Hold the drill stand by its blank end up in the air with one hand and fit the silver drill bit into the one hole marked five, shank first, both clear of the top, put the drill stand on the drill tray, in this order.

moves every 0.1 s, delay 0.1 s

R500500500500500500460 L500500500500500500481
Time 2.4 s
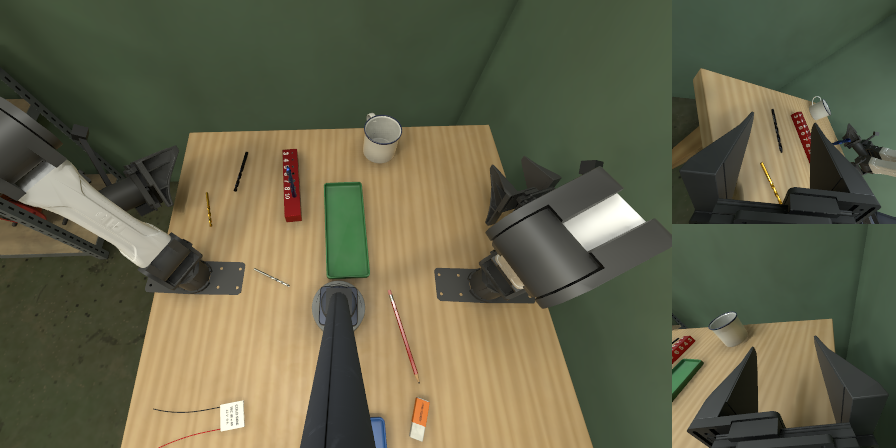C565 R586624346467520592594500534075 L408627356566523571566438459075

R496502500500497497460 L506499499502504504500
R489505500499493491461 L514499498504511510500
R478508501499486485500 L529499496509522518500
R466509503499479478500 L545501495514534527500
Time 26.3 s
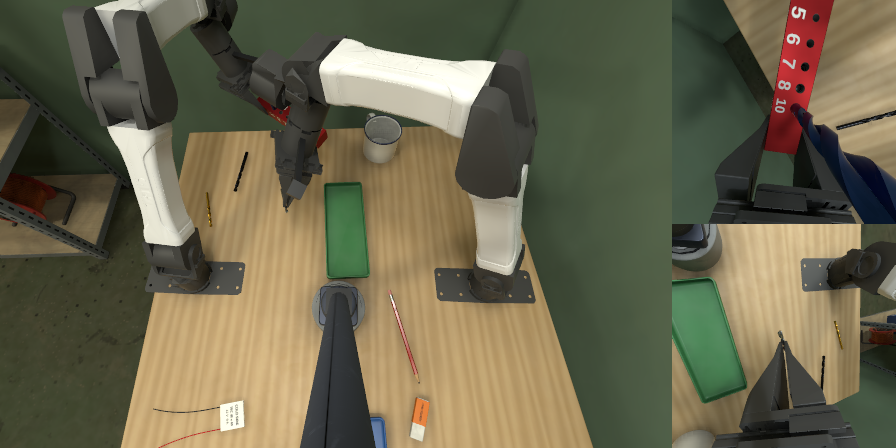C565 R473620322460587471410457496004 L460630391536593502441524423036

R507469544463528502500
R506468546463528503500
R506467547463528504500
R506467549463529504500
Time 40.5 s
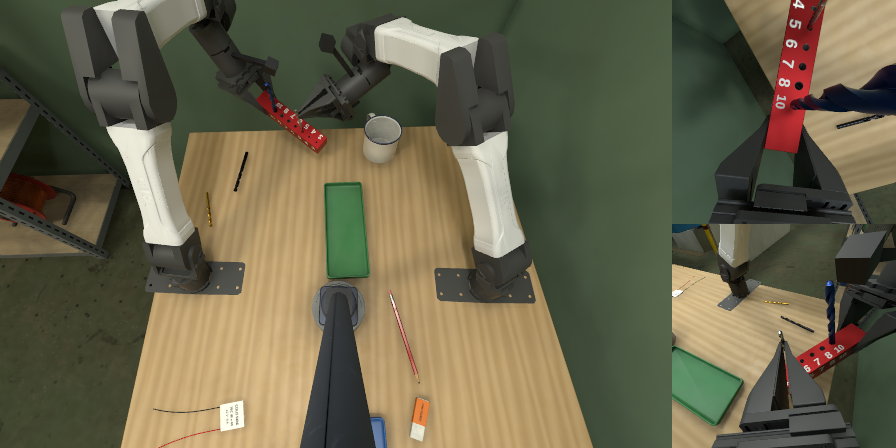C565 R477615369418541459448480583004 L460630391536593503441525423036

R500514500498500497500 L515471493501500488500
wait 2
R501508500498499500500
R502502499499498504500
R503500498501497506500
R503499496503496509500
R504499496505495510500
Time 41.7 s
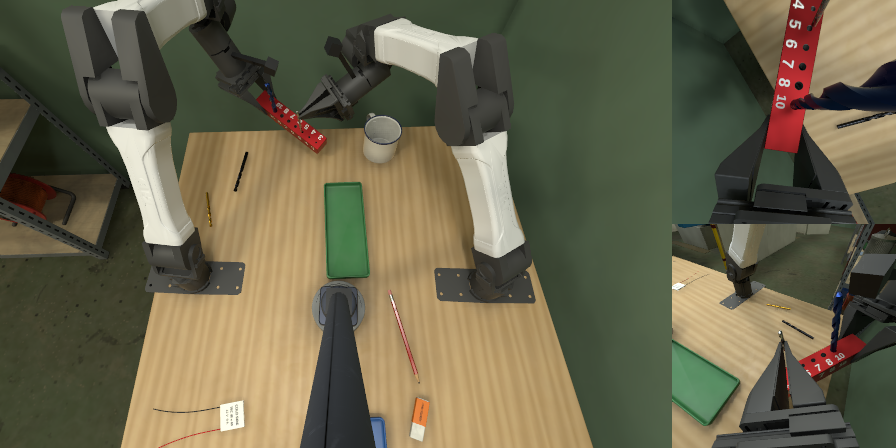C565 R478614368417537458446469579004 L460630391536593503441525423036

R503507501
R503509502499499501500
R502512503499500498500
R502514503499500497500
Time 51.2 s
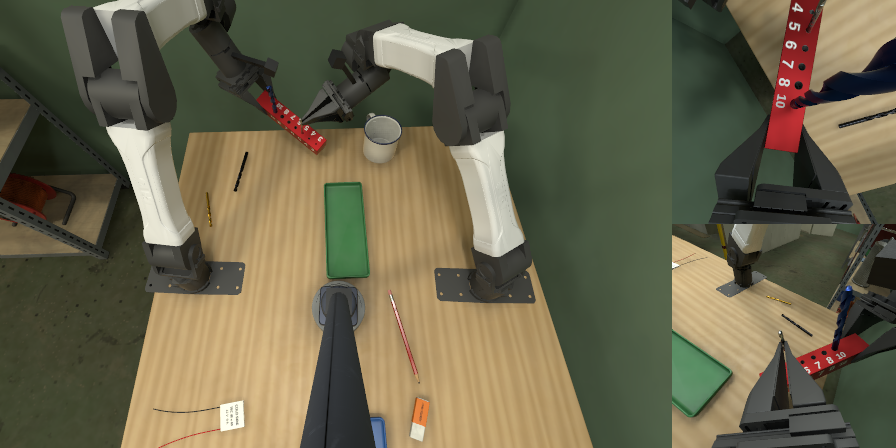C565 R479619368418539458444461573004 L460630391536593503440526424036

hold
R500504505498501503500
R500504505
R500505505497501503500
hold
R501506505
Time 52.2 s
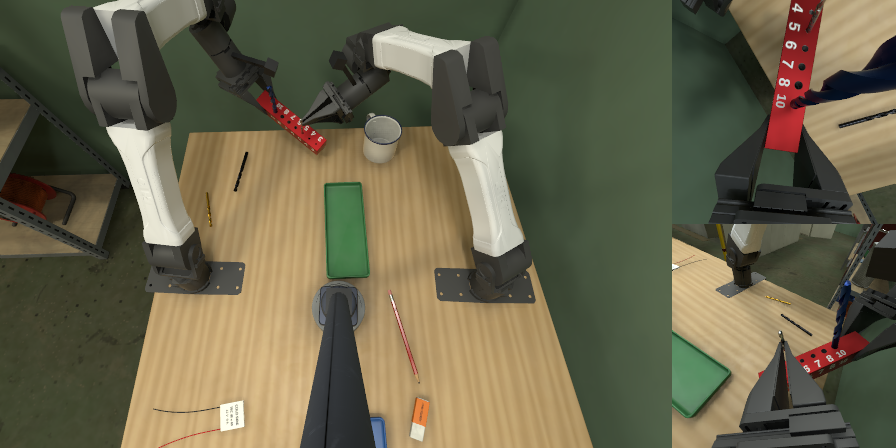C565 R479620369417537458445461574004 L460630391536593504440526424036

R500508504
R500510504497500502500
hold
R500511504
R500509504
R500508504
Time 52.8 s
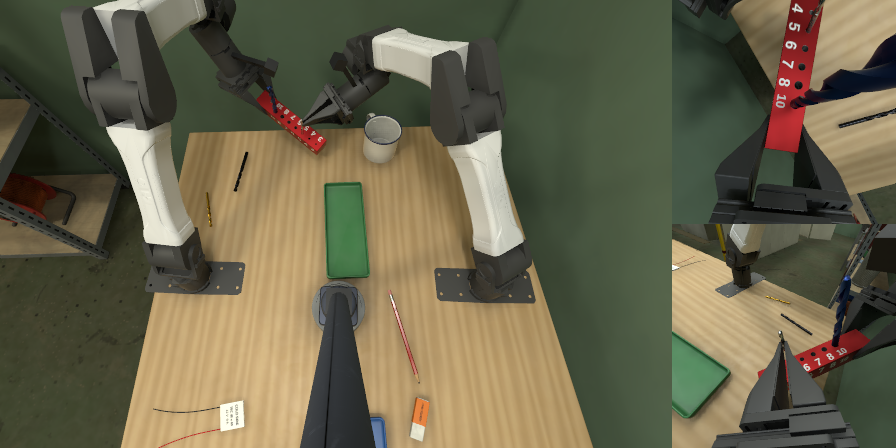C565 R479621369417536458445462575004 L460630391536593503440526424036

R500507504
R500508505
R500509505
R500509505
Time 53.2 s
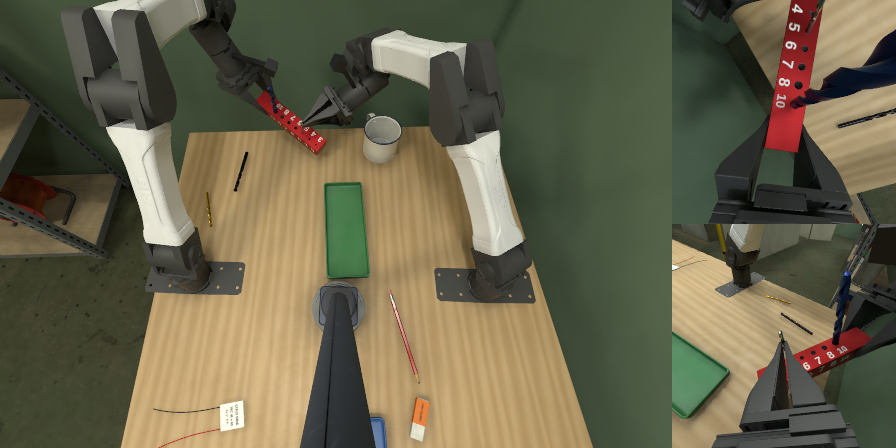C565 R479622369417536458445462575004 L460630391536593503440526424036

R500509505499501502500
R500509505
R500509505
hold
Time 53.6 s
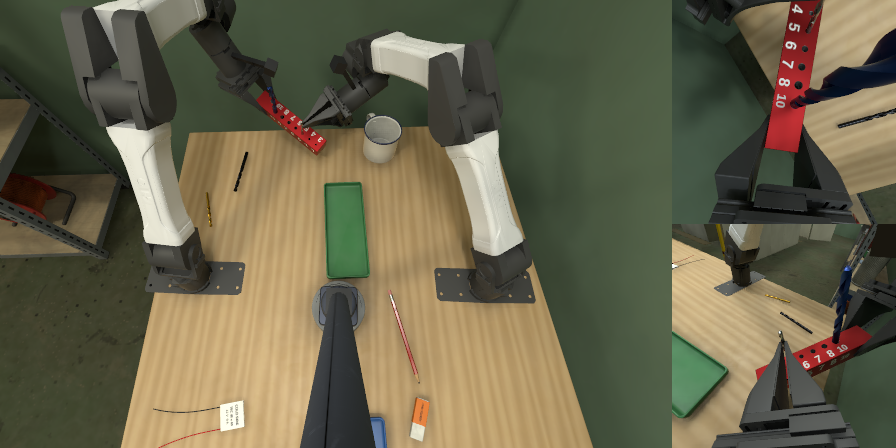C565 R479623370417536458445462575004 L460630391536593503440526424036

R500509504
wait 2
R500511504498501500500
R501513504
R501515504498501499500
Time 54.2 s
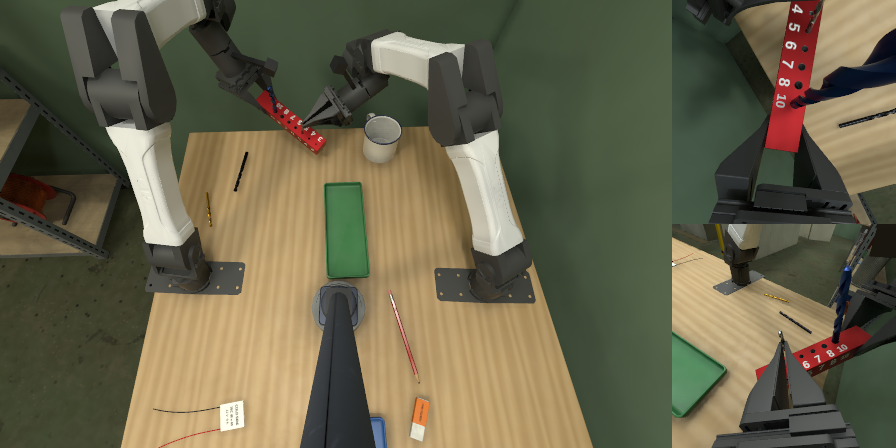C565 R479623370417536458446461575004 L459630391536593504440526424036

R501516504
R501516504498501498500
R501515503
R501514503
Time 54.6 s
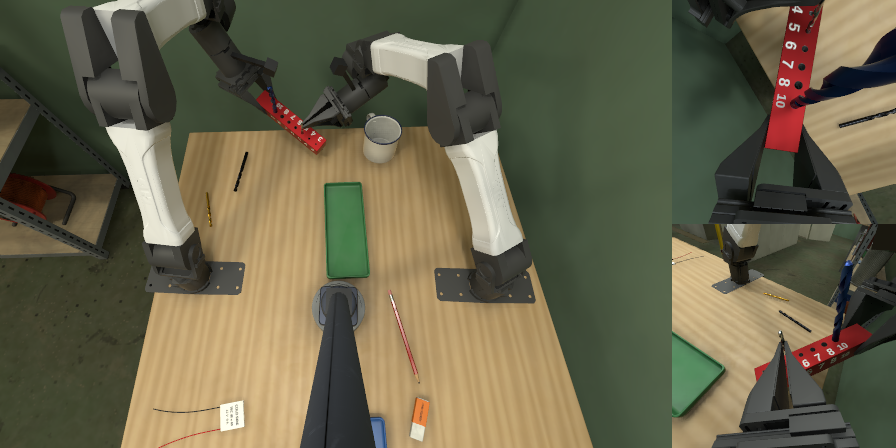C565 R479624370417536458446461574004 L459630391536593504440526424036

hold
hold
R501513503498501498522
hold
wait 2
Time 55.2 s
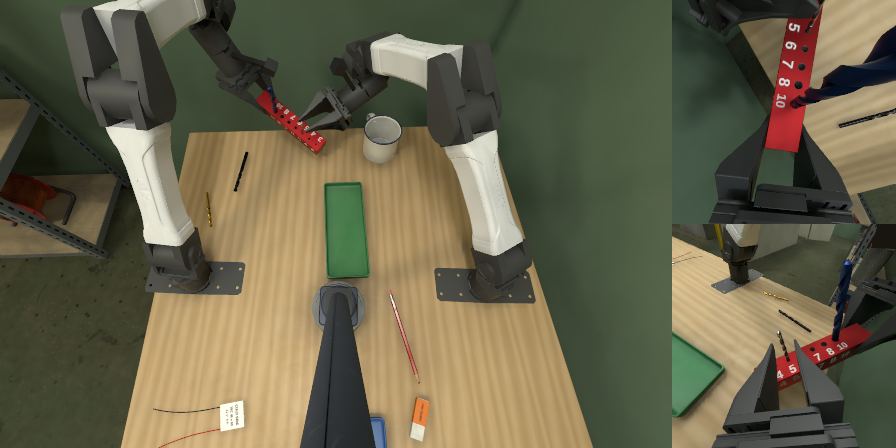C565 R479624370417536458446461574026 L459630391536593504440526424036

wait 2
R504509501498500498500
R510501499498498498500
R519493500
R530484506499498499500
R542475507501501500500 L517470488499501488500
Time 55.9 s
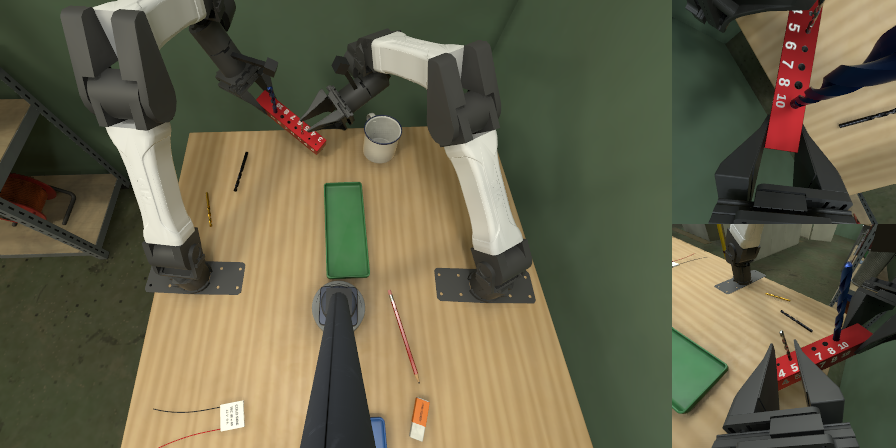C565 R481623370417536457445461574026 L459630391536593504440526424036

R554468504503506500500 L522471481497504486500
R562467495504510500500 L527472473495507484500
R566463483506512501500 L532473464492511481500
R564461475509512502500 L538476454489514479500
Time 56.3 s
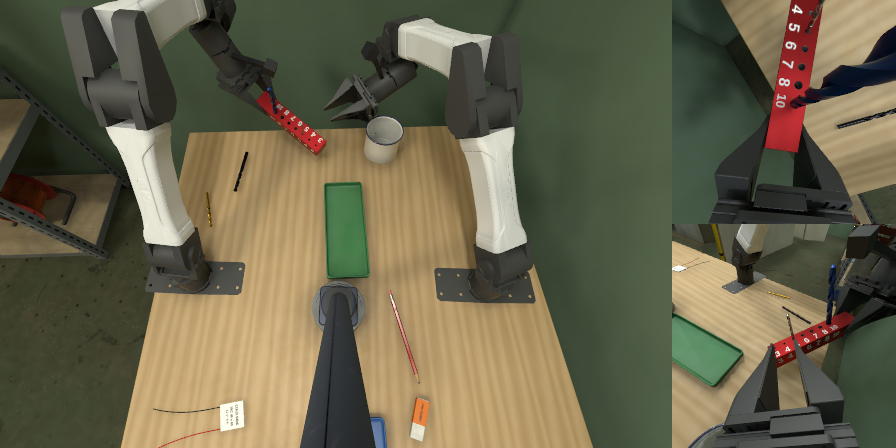C565 R496617372415536462450463578026 L460631390537593502439526425036

R561468469509512502500 L542478444486517477500
R553482465507511501500 L546480436484519476500
R543493464504509500500 L549481430482521478500
R531498468502507499500 L552481426481522480500
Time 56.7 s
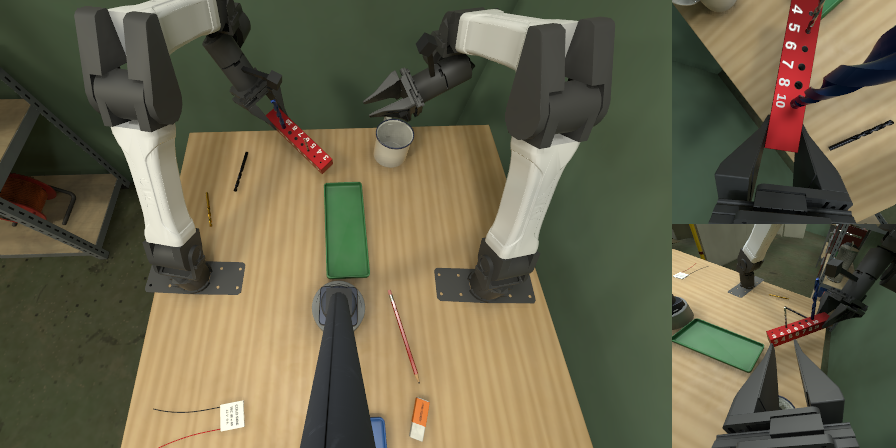C565 R514607364410536476462459583026 L468633378543589486430524433036

R521499476502505499500 L553480426482522483500
R513499484 L554480426482522486500
L552481427482521488500
L551479429484521490500
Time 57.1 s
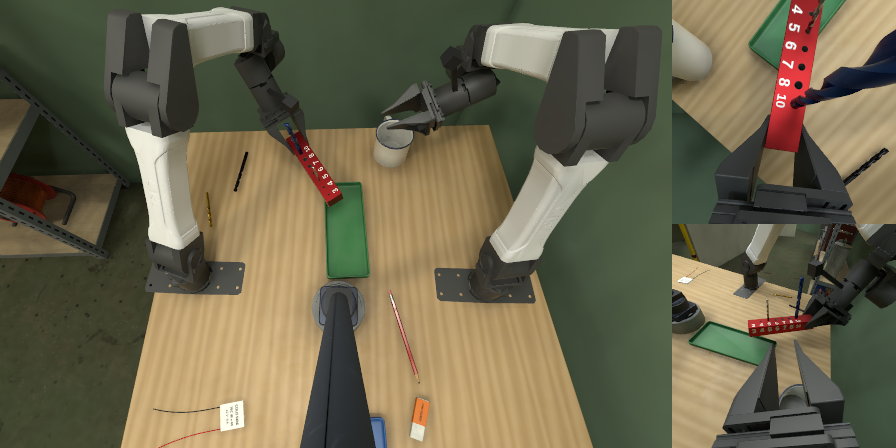C565 R521606357409536481467460586026 L481636361542585467416522450036

L551477432485520491500
L548480436485519494500
L542487441485517499500
L536495450487513502500
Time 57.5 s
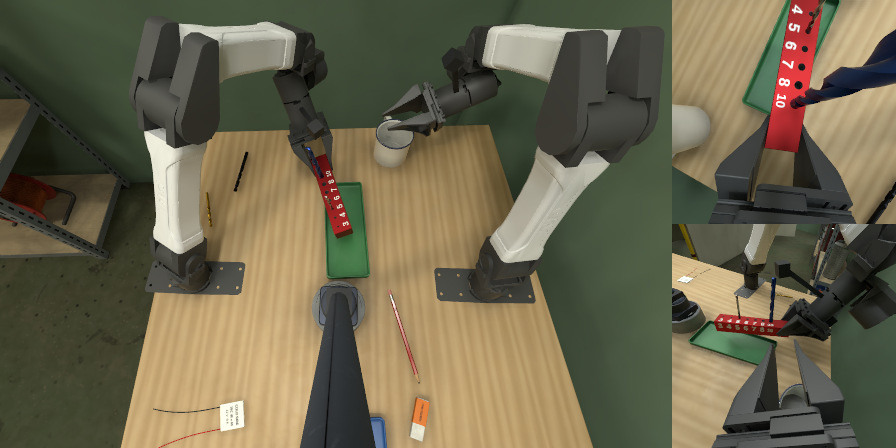C565 R521606356409536481467460585026 L495636344532583454406522474036

L531500461490509502500
L524500470492506502500
L518498478492503502500
L513494485
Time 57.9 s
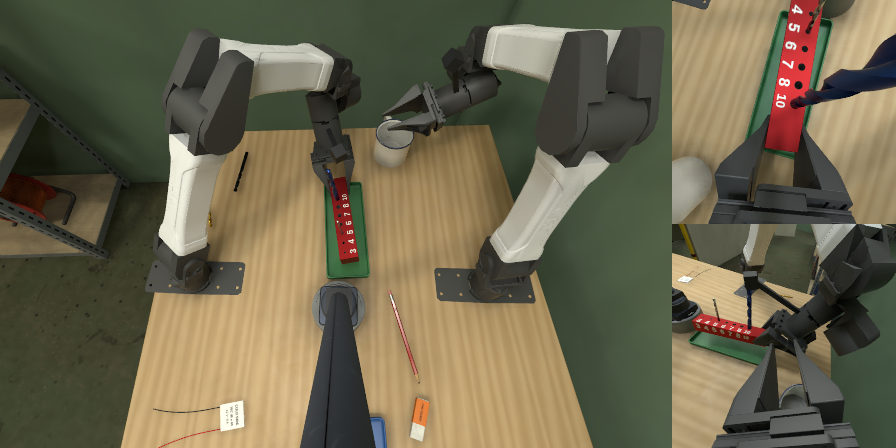C565 R521606356409536481467460585026 L502640335523583449403519485036

hold
hold
hold
hold
L501481488489497503500
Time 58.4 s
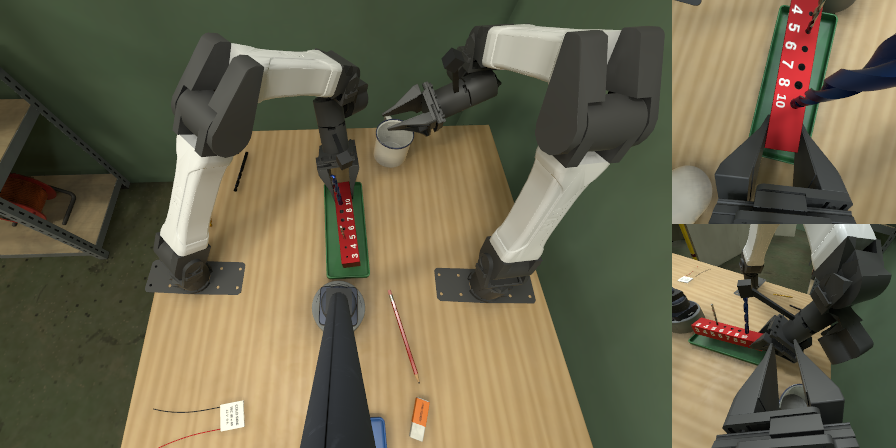C565 R521606356409536481467460585026 L504643335521584450402518488036

L498481485488497506500
L497484486487497510500
L495489486486497513500
L497494487486497514500
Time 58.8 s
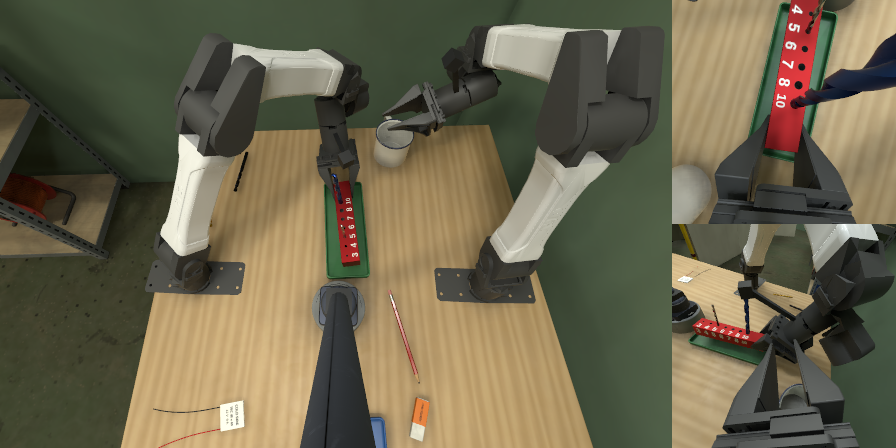C565 R521606356409536481467460585026 L503643335519584449402515488036

L498499488487497512500
L499502488
L500502487489497506500
L499499486490498504500
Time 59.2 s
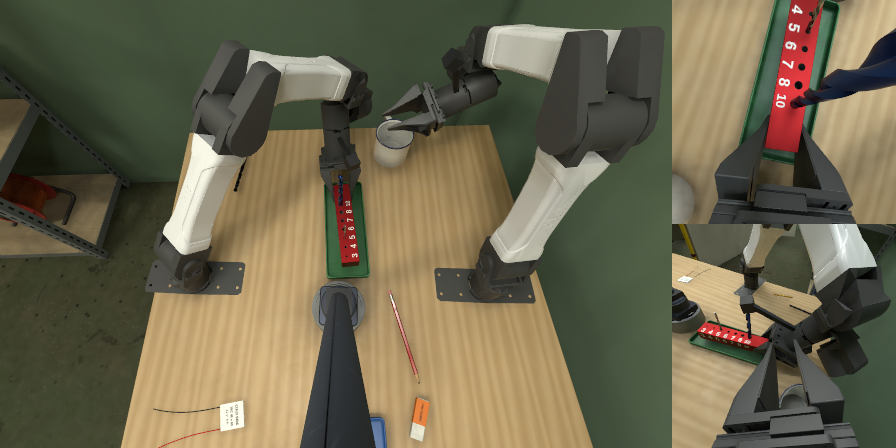C565 R521606356409536481467460585026 L503648336511584447401505487036

L499498486491498503500
L499500490494499502500
L498506494497500502500
L498512497500501503500
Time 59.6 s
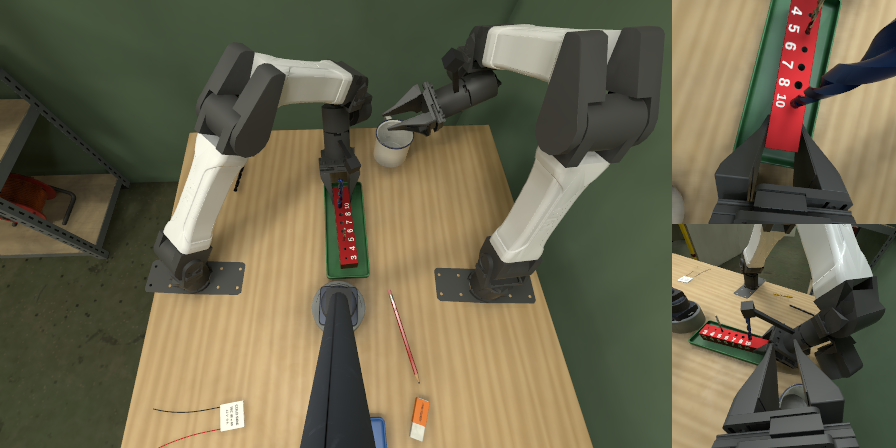C565 R521606356409536481467460585026 L503650336510584446401503487036

L498516500502501503500
L498517501
hold
hold
L500500500500500500500
hold
hold
hold
L500500500
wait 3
L500500500500500500518
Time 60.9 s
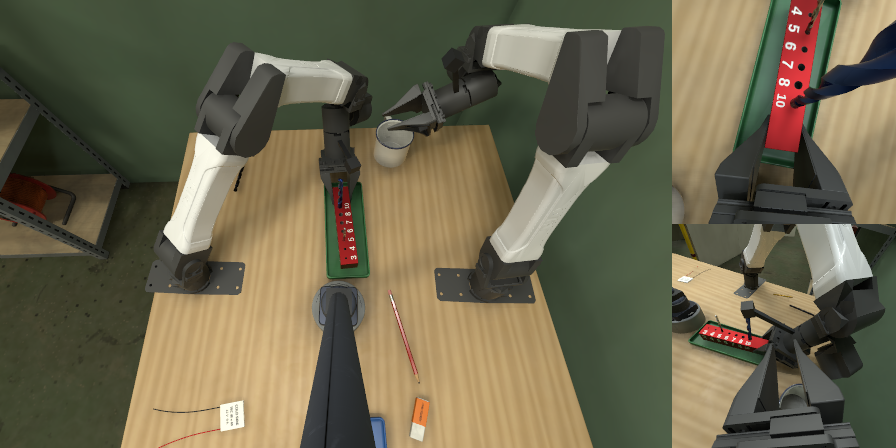C565 R521606356409536481467460585026 L502650336510584447401503487036

hold
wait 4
L500498500500501501500
L498491501501501501500
L497482504500500500500
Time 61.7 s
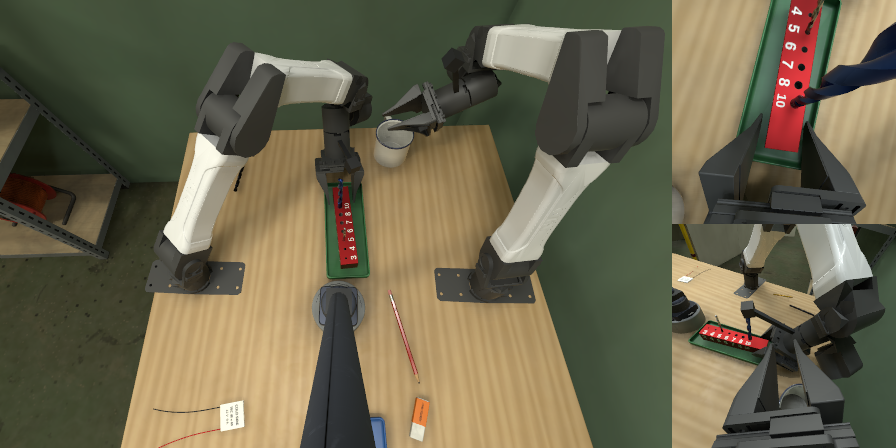C565 R521606356409536481467460585026 L502650336510584447401503487054

L499471508500497498500
L501462513500493494500
L498459520502485491500
L493457524503478488500
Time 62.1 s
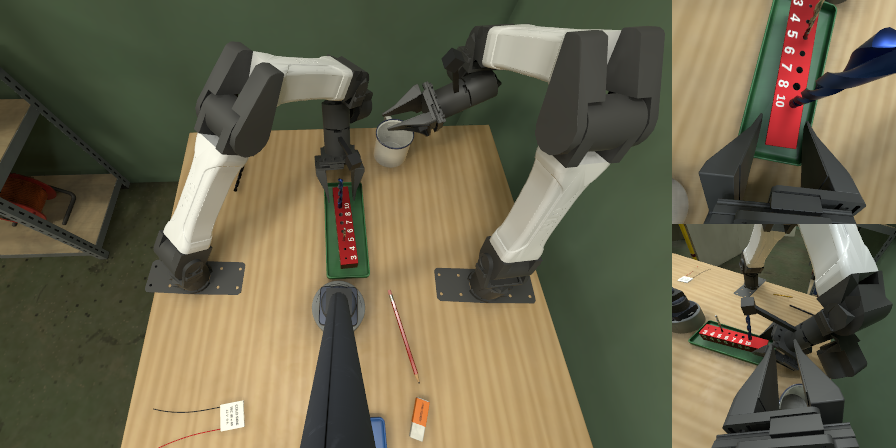C565 R521606356409536481467460585026 L502646338511584446401504485054

L486456524504474487500
L482459520504474487500
L483466516504477489500
L486473512503482490500
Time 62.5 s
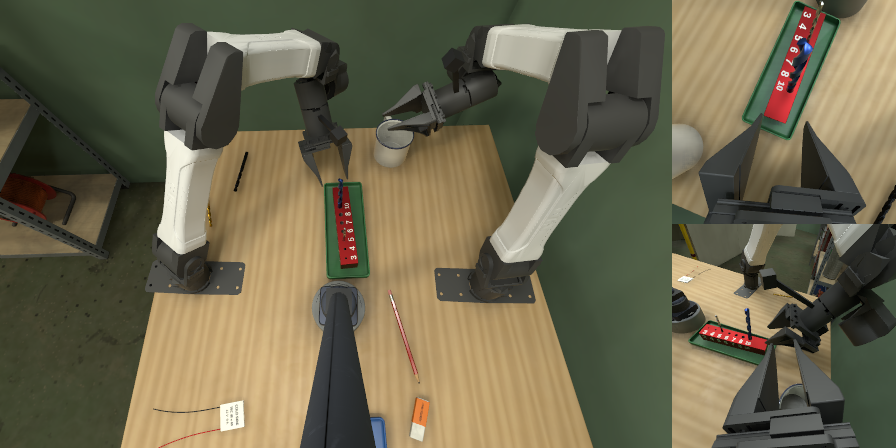C565 R521606356409536481467460585026 L497636344528584453407512466054

L490480508502487493500
L493486505
L496491502501495496500
hold
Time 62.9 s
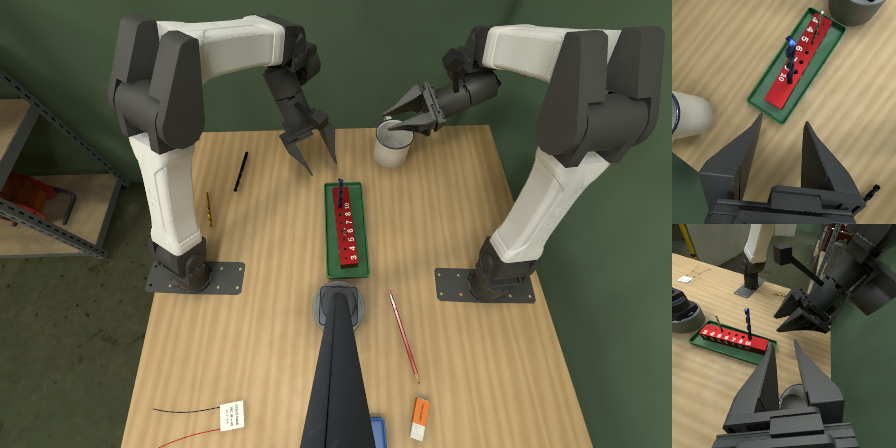C565 R521606356409536481467460585026 L492630347539583460413519454054

L500494500
hold
hold
hold
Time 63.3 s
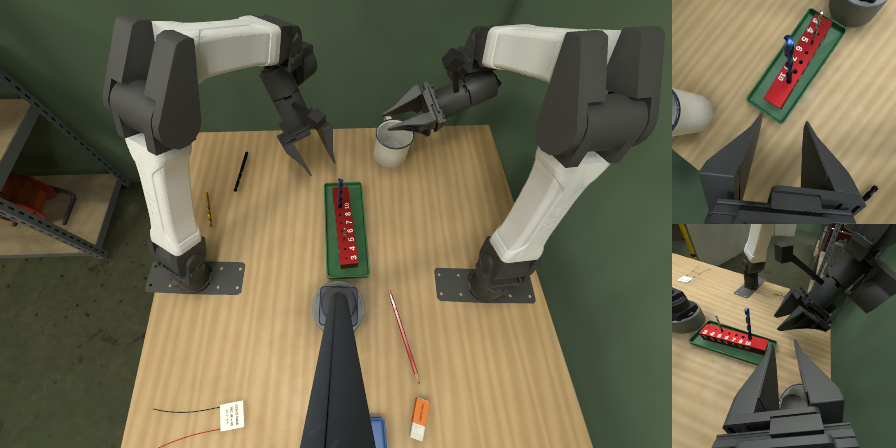C565 R521606356409536481467460585026 L492630347541582460414519453054

hold
hold
hold
hold
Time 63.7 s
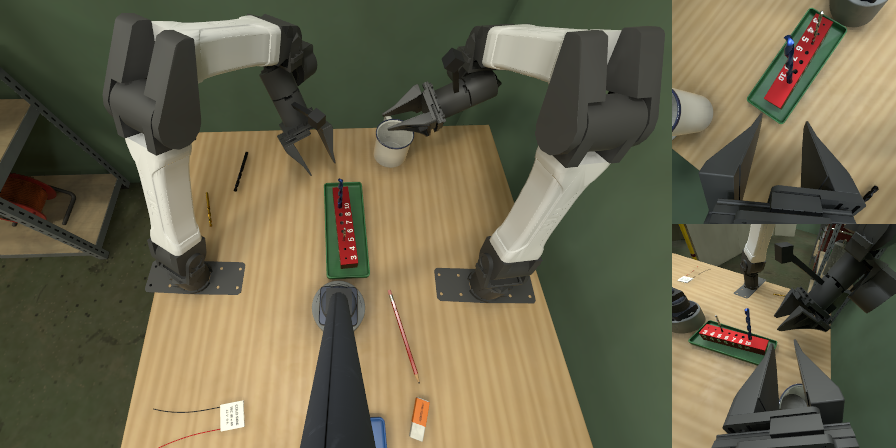C565 R521606356409536481467460585026 L492630347541582460414520453054

hold
hold
hold
hold
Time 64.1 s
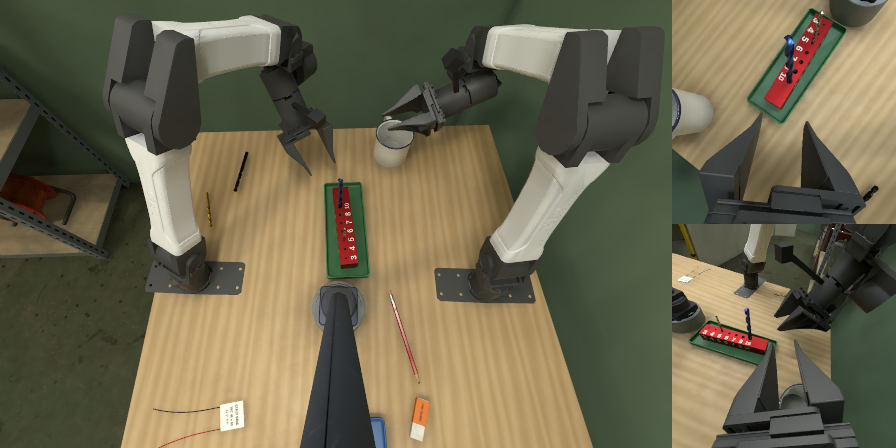C565 R521606356409536481467460585026 L492630347541582460414520453054

done
